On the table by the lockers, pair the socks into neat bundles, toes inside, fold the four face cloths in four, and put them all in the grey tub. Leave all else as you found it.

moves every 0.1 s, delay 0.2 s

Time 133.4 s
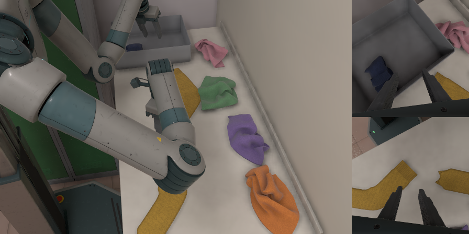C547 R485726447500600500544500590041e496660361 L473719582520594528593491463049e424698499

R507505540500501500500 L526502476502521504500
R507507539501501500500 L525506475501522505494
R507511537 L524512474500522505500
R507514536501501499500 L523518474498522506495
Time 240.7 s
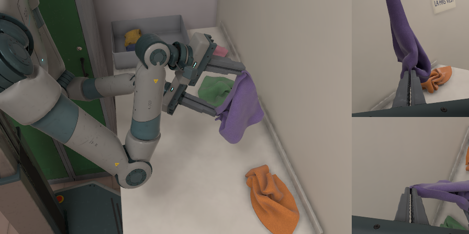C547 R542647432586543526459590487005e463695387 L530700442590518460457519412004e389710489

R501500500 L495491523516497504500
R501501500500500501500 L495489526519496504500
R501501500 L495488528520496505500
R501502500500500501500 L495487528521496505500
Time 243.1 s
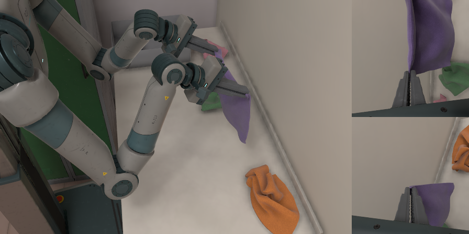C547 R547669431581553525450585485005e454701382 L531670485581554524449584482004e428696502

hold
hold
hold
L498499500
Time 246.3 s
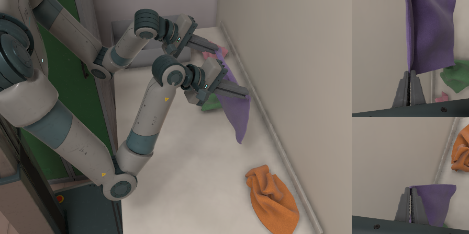C547 R547669431581553525450585485005e453701382 L531669486581553525449585484004e429695503

R494501496 L494502496500503499500
R489505490500500498500 L490506490500507498500
R482511483501500497500e471512482 L482511483501511496500
R476515478501500495500 L476515477501514495500
R472518477502500494500 L472518477501513494500
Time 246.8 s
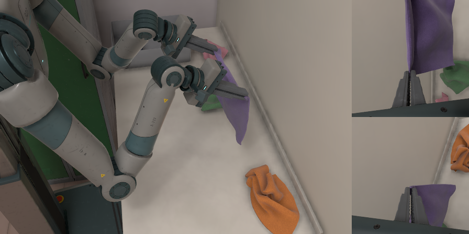C547 R546671430582552525450585485005e449703379 L529671484582552522449585486004e425697504

R470519478502500493500 L470520478501512493500
R467521481502500493500 L468521481502508492500
R465522484502500492500 L465522484502505491500
R462522487503500491500e419505475 L462522486502502490500
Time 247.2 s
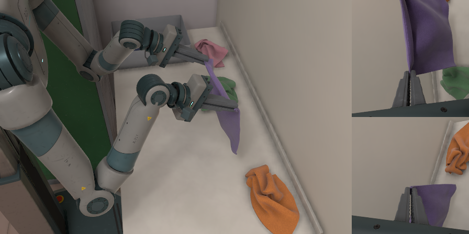C547 R538676423584547526455588486005e435707371 L521676477587547512453588493004e415702509

R461523488503500490500e414501477 L461522487501501489500
R465524489503500490500e420496481 L465524489501500490500
R473527491502500492500e434494484 L473526491501500492500
R485531495501500497500e457495491 L485532495500500497500
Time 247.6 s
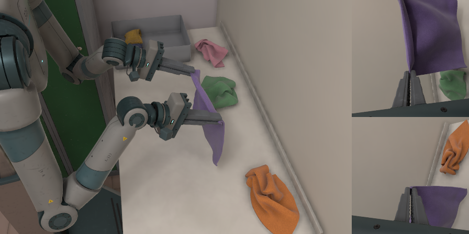C547 R525685418589537527465593489005e403708361 L508684472593536509464593497003e391709512

R497536500500500501500e479497497 L497536499500501502500
R509536504498500505500 L509537503499501505500
R517534506498500507500 L517534507499500507500
R524530508497500508500 L524530509499500508500
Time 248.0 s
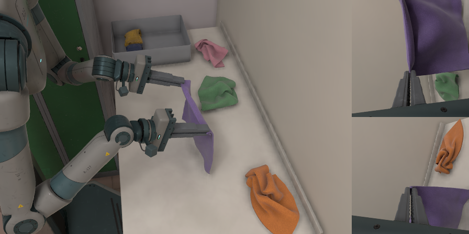C547 R520694417590533528469594490005e393707359 L503694470594533509467594497003e383710514

R529528510497500509500 L529528511499500509500
R531526511497500509500 L531527511499500510500
R531526511497500509500 L531527511499500510500
R530527511496500510500 L530527511499500510500
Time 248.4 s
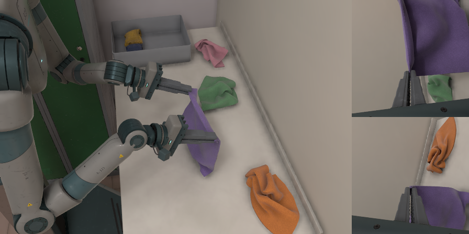C547 R527705419587541527461591488005e401708361 L511705473591541508459591496003e388709515

R528527510496500510500e538501517 L528527511498500510500
R528528510496500510500 L527527511498500511500
R527528510497500510500 L527527511498500511500
R528527510497500510500 L528528510499501511500
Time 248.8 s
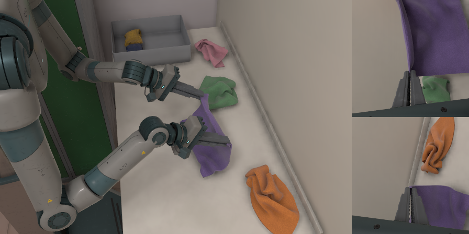C547 R539715422581553525450585484005e417709366 L523715476585552508448585495003e400706516

R528527510497500510500 L528528510499501510500
R528527510497500509500 L528527510499500510500
R528527510497500508500 L527527511499500509500
R526525509497500507500 L525525510499500508500
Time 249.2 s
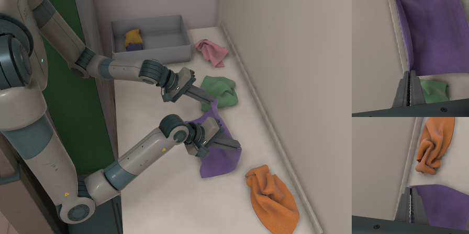C547 R549725426575562523441578482005e430708370 L533725480578562507438579495003e410703517

R523522508498500506500 L522522508499500507500
R517517506498500505500 L518517506499500505500
R512512505499500504500 L513512505499500504500
R507506503
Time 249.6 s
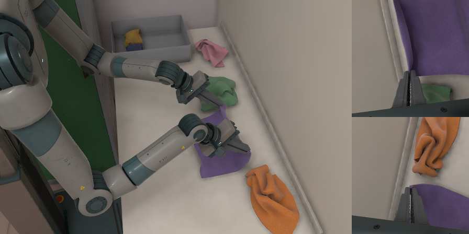C547 R558733428570568521435573480005e437706374 L541733482573568507432573494003e417700516

L503502502
L500500501
hold
hold
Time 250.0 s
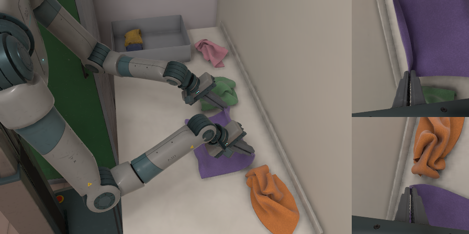C547 R561736429568571521432571479005e442705375 L544736483570571506430571494003e421698516

hold
R494496499500501500500e496502504 L494496499500497500500
R488493497500502500500e491503504 L488494498500495500500
R480491495500502499500 L480491496500491500500
R474490493500503499500 L474490496500489499500
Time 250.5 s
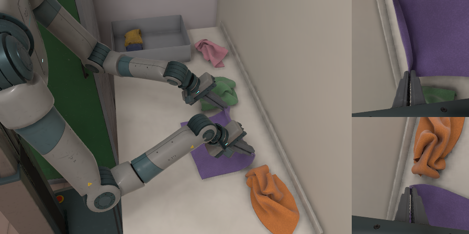C547 R561736429568571521432571479005e441705375 L544736483570571507430571493003e421698516

R470493492500502498500 L470492495500490499500
R469495492500502498500 L469495496501493498500
R468501492500501498500 L470501496501496498500
R469506493501501497500 L470505496501498497500
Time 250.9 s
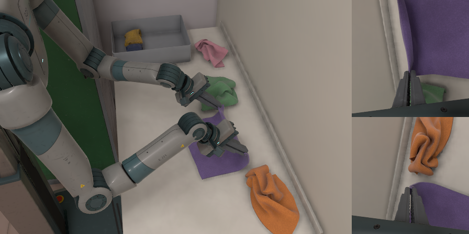C547 R552733427569570519433572481005e432708374 L536733482570570514432571485003e413702511

R469510493501500497500e463505491 L470510495501499497500
R469513493501500496500 L470513495501500496500
R470515492501500496500 L470515494501500496500
R470516492501500495500 L471516495501500495500
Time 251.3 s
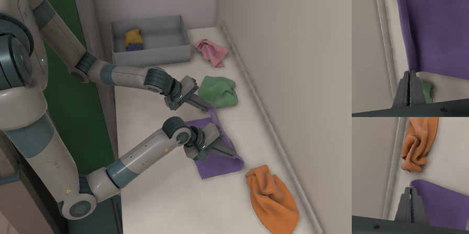C547 R542736425571567519435574483005e420710371 L526735480572568517434574485003e404706511

R471517492502500494500 L472517495501500494500
R472517493502500493500 L473518495502500493500
R473518493502500493500 L473519496502500493500
R474519493501500494500 L474520496501499494500
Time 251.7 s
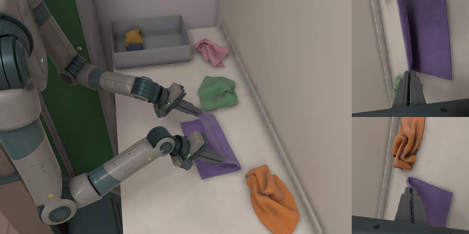C547 R533741422575563520439578484005e406710368 L517741479575563518438577486003e392709511

R477520494501500496500 L477519497501499496500
R480519495 L481518497
R485515496 L486515498
R489511497 L489512499500500499500
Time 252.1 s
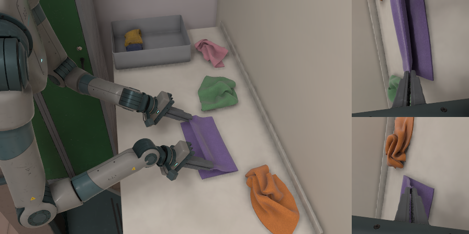C547 R524748421579558521444582485005e396709366 L509748478579558519443581487003e383710510

R493507498
hold
hold
hold
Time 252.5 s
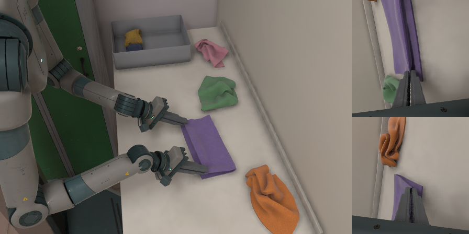C547 R521751420579558521444582485005e393709366 L506751477579558519444582487003e380710510

hold
R498499499 L497499500
R496499499 L495500499
R494500498 L493500498
R492500498 L492500498
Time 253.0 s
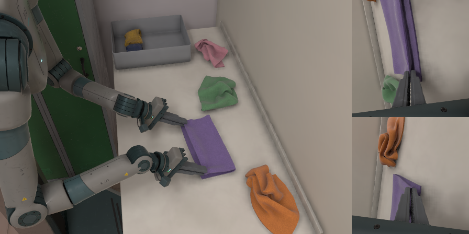C547 R521752420579558521444582485005e392708366 L505752477579558519444582487003e380710510

R493500498 L493500498
R494500498 L494500498
R496500499
hold
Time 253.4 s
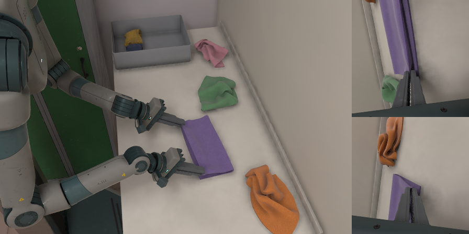C547 R519752419579558521444582485005e391708365 L503752476579558519444582487003e378710510

hold
hold
R498496500500500500514 L498496500500500500515
R496493499500500500516 L497493500500500500517
R491492497 L491492497
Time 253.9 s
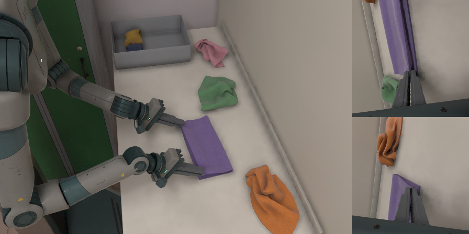C547 R518752419579558521444582485006e390708365 L503752476579558519444582487003e378711509

R485493496 L485493495
R482493495e481496498 L482493494
R482492494500500499505e481496498 L482493494500500499505
R484490495 L484491495
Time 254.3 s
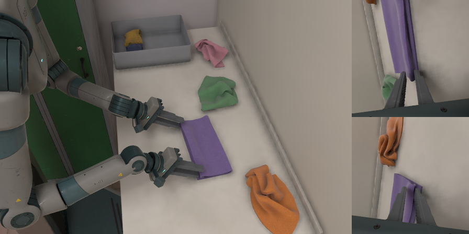C547 R516750418579558521444582485021e388707364 L501750476579558519444581487020e376711509

R486488496 L486488496
R489486497 L488485496
R490483497500500500504 L490483496500500500504
R491481497 L492480497
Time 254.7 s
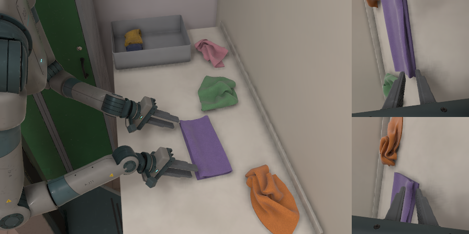C547 R511748417579557521445582485026e382706363 L495747474580557519444582487025e371711509

R493479498 L493479498
R495484499 L495484499
hold
hold
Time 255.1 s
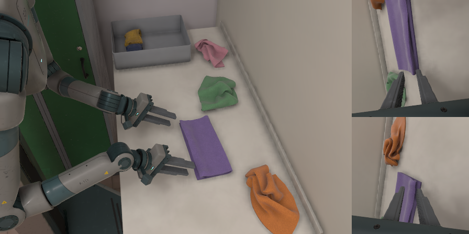C547 R508742416579557521445582485030e380705361 L492742473580558519444582487029e370711509

R499498500
hold
hold
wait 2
L499500499
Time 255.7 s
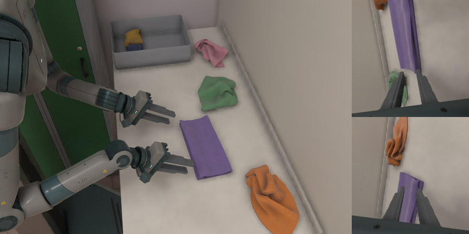C547 R507740416579557521445582485030e380705361 L492740473580558519444582487029e369711509

hold
hold
L499499500
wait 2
R500498501497499503500
R502497501494497505500
R505495502490495509500
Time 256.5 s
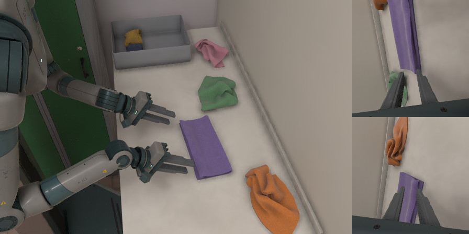C547 R507740416579558521445582485030e380705361 L492740473580558519444582487029e369711508

R506494503486493512500
R507494503484492514500
R507494504484491515500
R507495503484491515500e557506509
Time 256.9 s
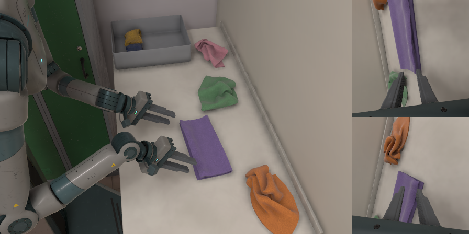C547 R509738417571568518438573472030e389706359 L492740473580557519444582487029e369711508

R506495504484491514503
R506495503484491514500
R506495503485491513500
R506496503486491513500
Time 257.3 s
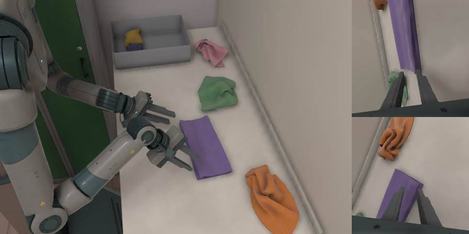C547 R512737418556583510430553452033e411709361 L492740473580558519444582487029e369711508

R506496503486490512500
R506497503487490511500
R506497503487490510500
R506497503488490509500
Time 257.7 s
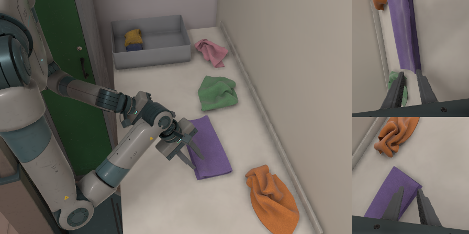C547 R515736419542591502430534437033e428708365 L492740473580558519444582487029e369711508

R506497503488490508500
R505497503489490508500
R505498503490490507500
R505498503491490506500
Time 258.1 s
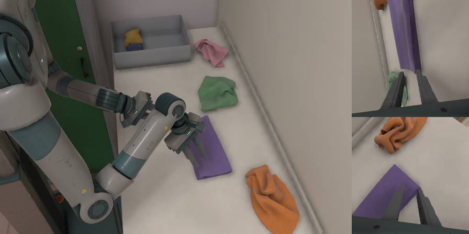C547 R517736420534594495435520427033e437706367 L492740473580558519444582487029e369711508

R505499503491489505500
R505499503492489504500
R506499503493488503500
R505499503494488502500
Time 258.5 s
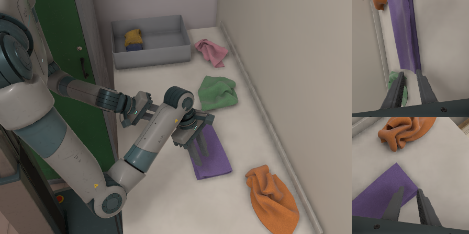C547 R519735420528595488443507418033e446703369 L492740473580558519444582487029e369711508

R505499503495488502500
R505500502496487502500e510495499
R505501502497487503500
R505503502498486503500
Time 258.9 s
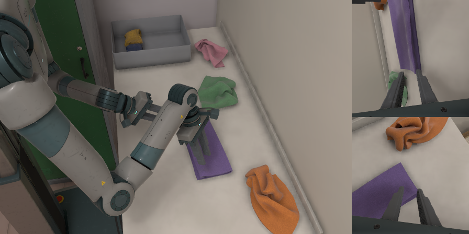C547 R521736421527595485455499411033e451701369 L492740473580558519444582487029e369711508

R504504502498486504500
R504506503499485505500
R504507503501484506500
R504508502501483507500
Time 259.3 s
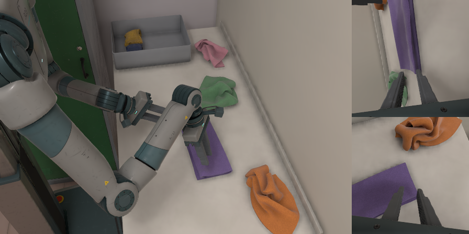C547 R523737422526596487469495405033e454699368 L492740473580558519444582487029e369711508

R504509502502483507500
R504509503503483508500
R504510502503483508500
R504511502503482508500
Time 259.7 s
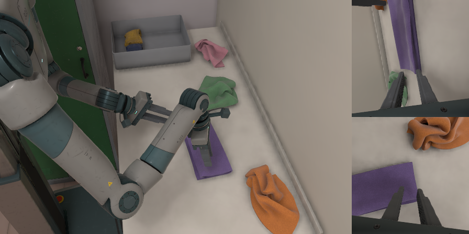C547 R524740423520598492489495401033e458696365 L492740473580558519444582487029e369711508

R503511502504482508500
R503511502504483508500
R503509502504485507500e509494498
R502508502503488506500e506496500
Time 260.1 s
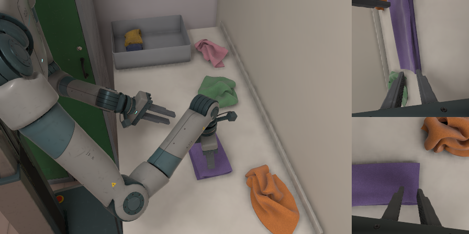C547 R526744423511599499509498400033e462694362 L492740473580558519444582487029e369711508

R501505501502491504500
R500503501
R500500500501497501500
hold
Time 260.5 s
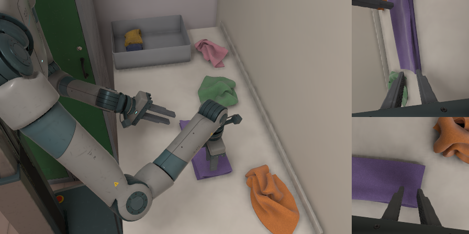C547 R527747423504600504523503403033e465692361 L492740473580558519444582487029e369711508

hold
R499499501
hold
hold
R499504500
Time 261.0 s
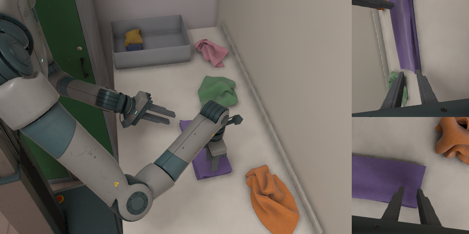C547 R527747424504600505524504403033e465691361 L492740473580558519444582487029e369711508

R499509499499500501500
R499514499499500503500
R500516499499500503500
R500515499499500503500
R500512499499500502500
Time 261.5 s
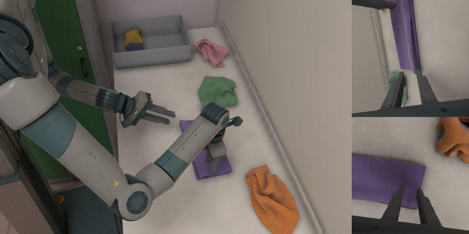C547 R527750423503600504524503403033e465692361 L492740473580558519444582487029e369711508

R499507500
hold
hold
hold
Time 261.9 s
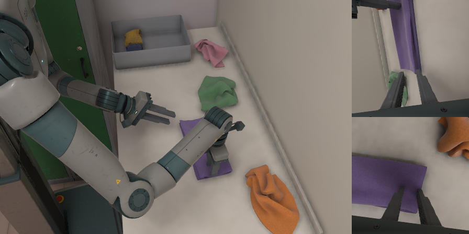C547 R528754423500600503524503403033e466692363 L492740473580558519444582487029e369711508

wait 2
R499501500
hold
R499502500
R499501501500500500495
R498501502
R498502503500500501492
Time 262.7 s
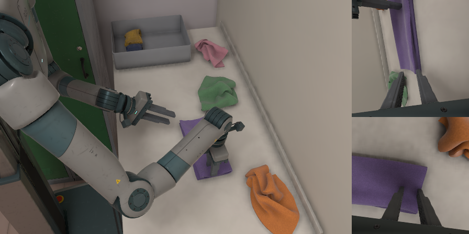C547 R528755423500600503524503403033e465692363 L492740473580557519444582487029e369711508

R498502505
R497501506500500500493
R497501506
R497502506500500500493
